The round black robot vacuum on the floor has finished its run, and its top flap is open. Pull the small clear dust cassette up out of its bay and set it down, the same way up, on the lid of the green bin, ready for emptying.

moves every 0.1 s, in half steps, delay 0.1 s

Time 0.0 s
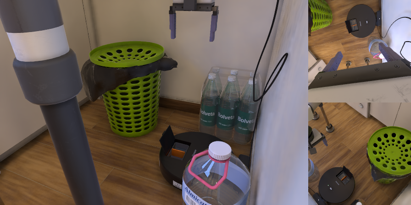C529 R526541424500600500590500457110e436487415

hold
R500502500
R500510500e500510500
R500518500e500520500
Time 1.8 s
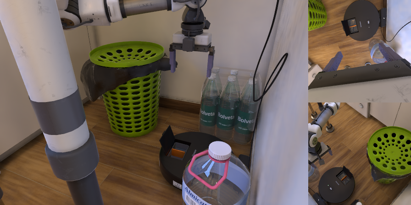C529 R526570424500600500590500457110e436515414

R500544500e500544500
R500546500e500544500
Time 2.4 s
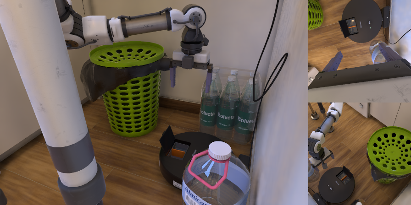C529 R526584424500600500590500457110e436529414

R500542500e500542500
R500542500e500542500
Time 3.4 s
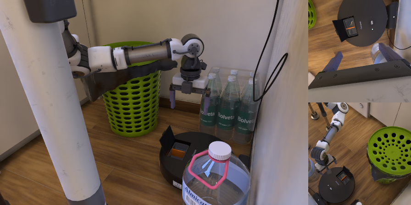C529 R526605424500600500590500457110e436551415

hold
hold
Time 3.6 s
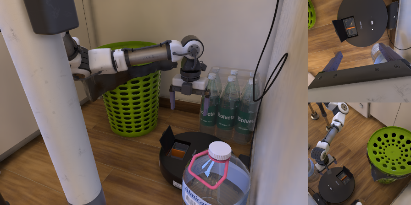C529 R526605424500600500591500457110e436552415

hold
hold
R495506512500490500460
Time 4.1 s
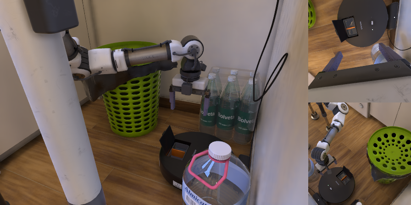C529 R526606425500600500592500460110e436552415

R489526526500458500460
R490534528500450500460
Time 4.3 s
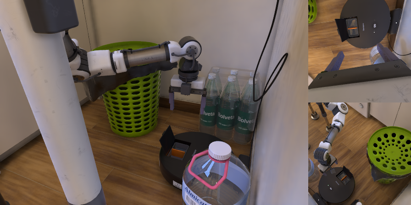C529 R525607428500600500596500471093e436554413

R489536526500444500463e501522477
R490538522500440500500e503522474
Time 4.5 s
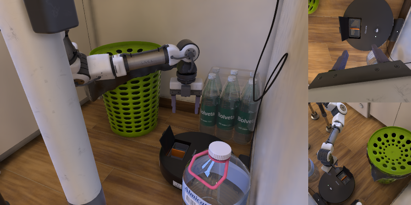C529 R524611431500600499599500489066e436556410

R490538522500440500500e504526472
R491538519500440500500e508528470
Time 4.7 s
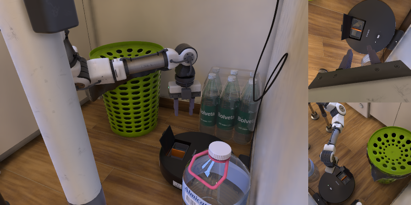C529 R523615433500600499599500512042e436559408

R493538517502440499500e510526470
R494540514502438499500e512524469
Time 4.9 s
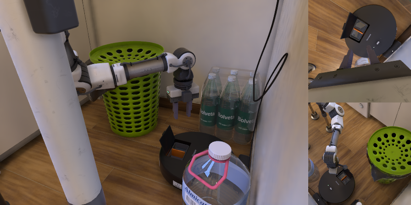C529 R522619435500600499594501534042e437562405

R494542514500438500500e514522471
R495544512500442500500e511516480
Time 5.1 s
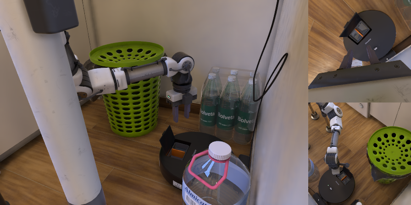C529 R521623437500600500584500554042e438564401

R495544512502444499500e506506492
R497544509502450499500e504500499
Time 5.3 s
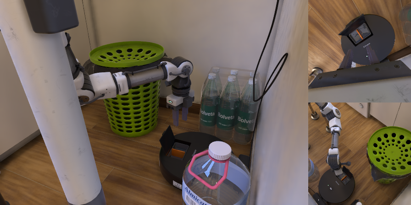C529 R520628438500600499570500572042e439566399

R498542507500460500500e506502498
R497536505500474500500e507504496
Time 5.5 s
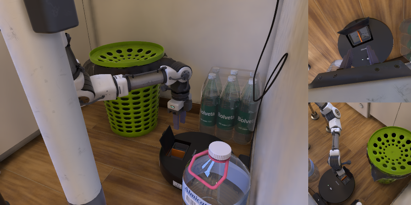C529 R520633440500600500555500584042e440566399

R499530502500486500500
R501516502500494500500
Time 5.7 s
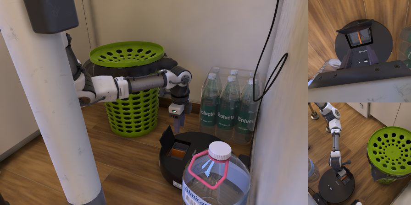C529 R520637440500600500545500589042e440566398

R500506500
hold
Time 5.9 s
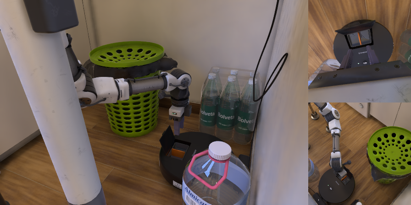C529 R520639440500600500543500590042e441567398

hold
R500520500e500496508
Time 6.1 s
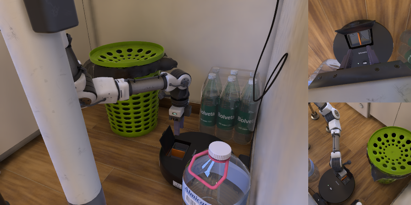C529 R520639440500600500543500590042e441567398

R501540502e505496509
R499558502e513500502
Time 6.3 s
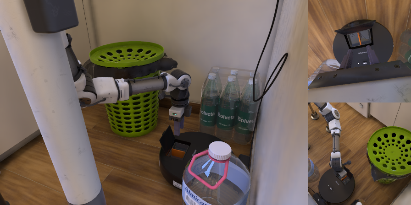C529 R520641440500600500543500590042e441566398

R499570502e522504496
R501578502e528504496
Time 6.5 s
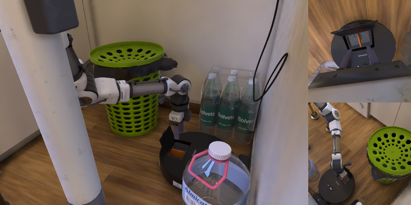C529 R520647441500600500543500590042e443566399

R502580499e530502497
R500574500e533500498
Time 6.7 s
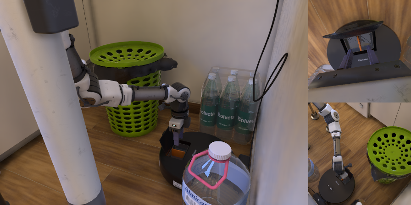C529 R520655441500600500543501590042e446567398

R500566500e534498500
R500550500
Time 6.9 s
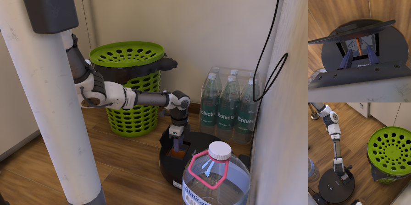C529 R519664441500600499543501590042e450567398

R500534500
R500516500
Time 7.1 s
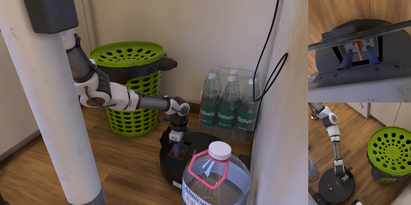C529 R519670441500600500543501590042e453567399

hold
R500500500
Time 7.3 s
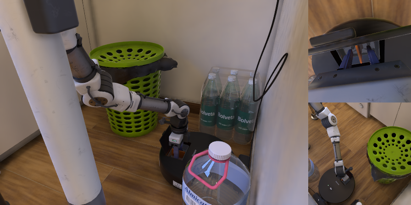C529 R519672441500600500543500590042e455566398

hold
R500500500500500500460
R500500500500500500460
R500500500500500500460
hold
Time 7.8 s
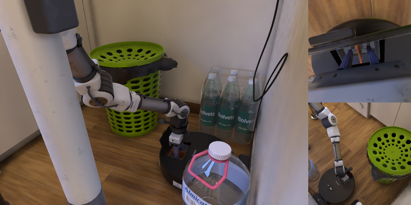C529 R519672441500600500543500590042e455567398

hold
R500500500500500500474
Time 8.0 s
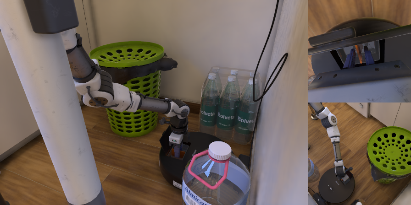C529 R520672441500600500543500590019e455567398

hold
hold
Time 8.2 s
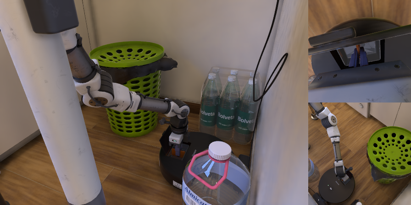C529 R520672441500600500543500590005e454567398

R500498500
R500492500
R500482500
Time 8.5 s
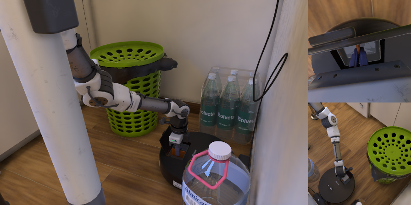C529 R520671441500600500543500590005e454567398

R500468500
R500456500
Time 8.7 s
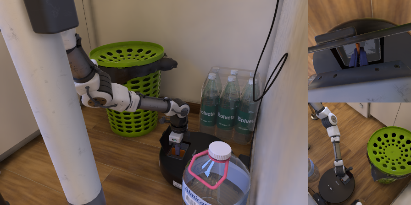C529 R520670441500600500543500590005e453567398

R500444500e469500501
R500434500e468498503
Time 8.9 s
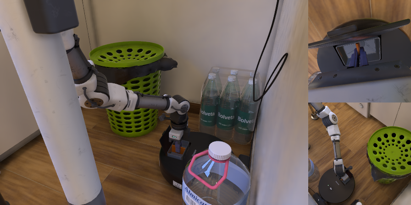C529 R520665441500600500543500590005e450567398

R499424502e468496503
R500420500e471496502
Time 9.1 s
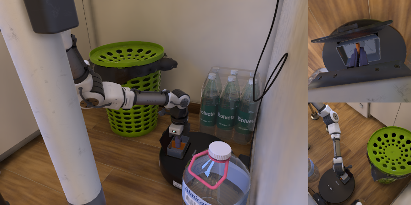C529 R520658441500600500543500590005e446567398

R500424500e476494505
R500434500e481494506
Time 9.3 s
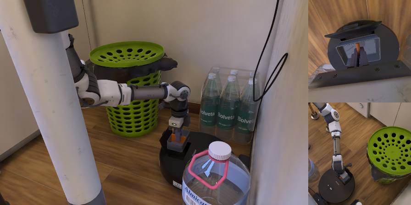C529 R520649441500600500543500590005e443567398

R500448500e487496506
R500462500e491496505
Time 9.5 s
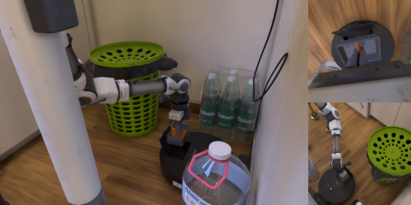C529 R520642441500600500543500590005e441566399

R500478500
R500492500
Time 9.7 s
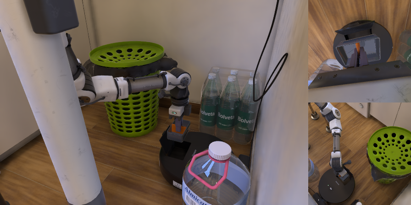C529 R520638441500600500543500590005e440566399

hold
hold
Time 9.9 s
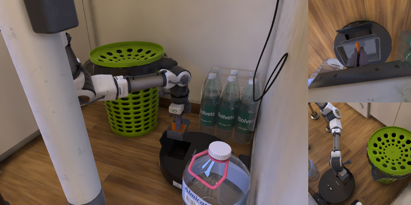C529 R520637441500600500543500590005e440566400

R500480500
R500458500
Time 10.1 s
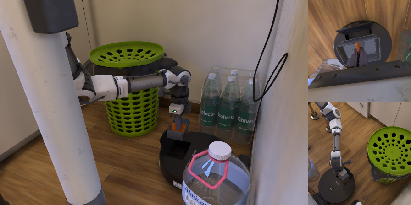C529 R519636441500600500543500590005e440566400

R499436502e489490512
R499424502e489486518
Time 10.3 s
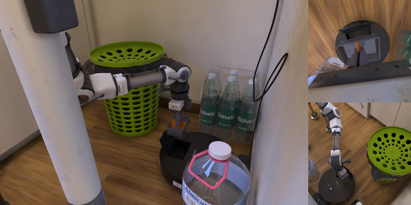C529 R519631441500600500543500590005e439565400

R499410502e490484522
R497400503e490480524
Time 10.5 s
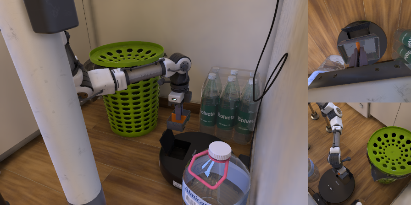C529 R519622441500600500543500590005e438564402

R494394508e494476527
R493394511e497472532
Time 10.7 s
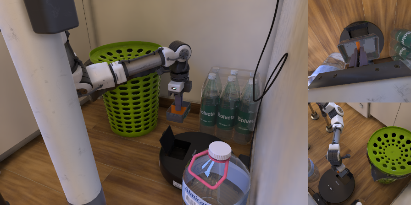C529 R519610442500600500543500590005e437562404

R491396513e495466539
R488396516e485446555
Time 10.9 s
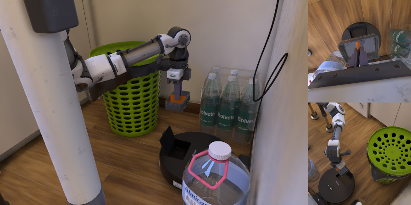C529 R518599443500600500543500590005e436559407

R484396524e473420569
R480400529e463402572
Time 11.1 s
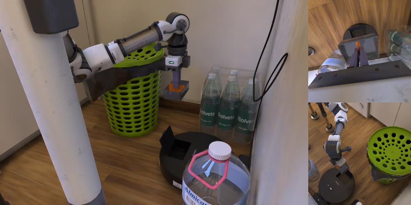C529 R517588445500600500543500590005e435554413

R474404537e459392567
R468410545e457386557
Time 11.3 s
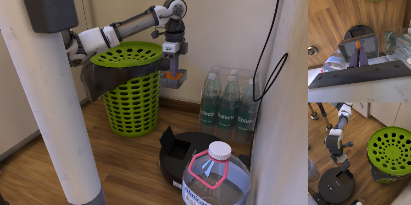C529 R514577448500600500543500590005e431543421

R461422558e453382545
R455434566e455386532
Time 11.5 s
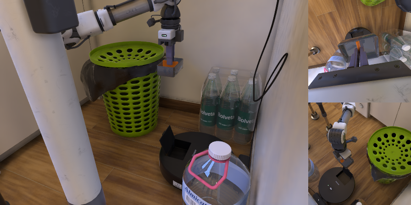C529 R511568454500600500543500590005e427531427

R447446574e465420517
R443458582e472454504
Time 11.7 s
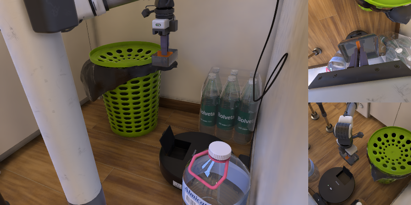C529 R506561461500600500542500591005e422519431

R441472587e482472501
R441478587e485476500
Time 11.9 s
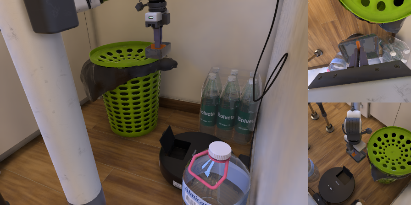C529 R499557471500600499542501591005e419513432

R441488587e490478501
R439498587e494480502
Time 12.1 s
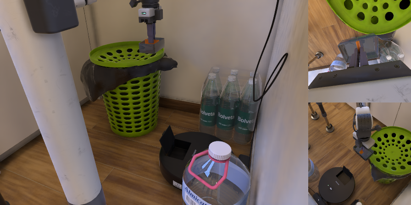C529 R493555480500600499542501591005e418511432

R439504587e501486502
R439508587e511484507
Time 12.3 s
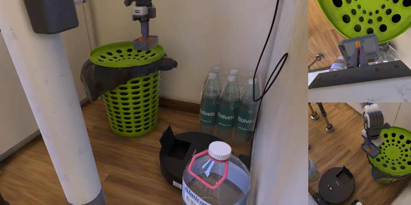C529 R487555490500600499542501591005e418508432

R439516587e517486509
R441524587e526488511
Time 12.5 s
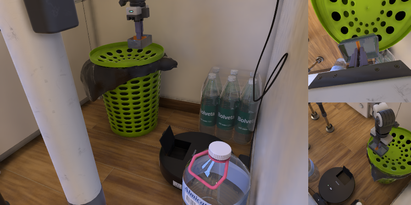C529 R480556499500600499542501591005e419507433

R446536583
R448546578
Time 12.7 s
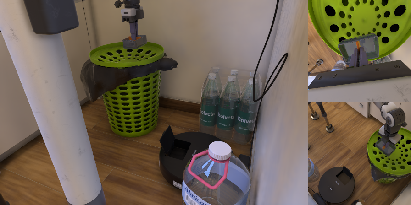C529 R474559509500600499542501591005e422505434

R458564561
R472574544
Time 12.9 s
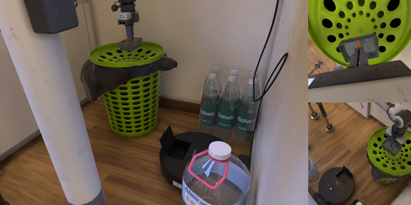C529 R468565517500600499542501591005e427505436

R483572526
R491564513
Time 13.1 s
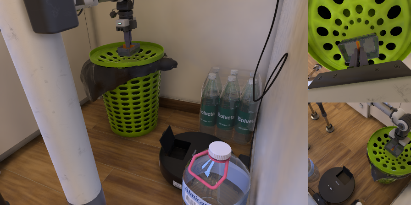C529 R466573521500600499542501591005e432507436

R498548507
R503534503
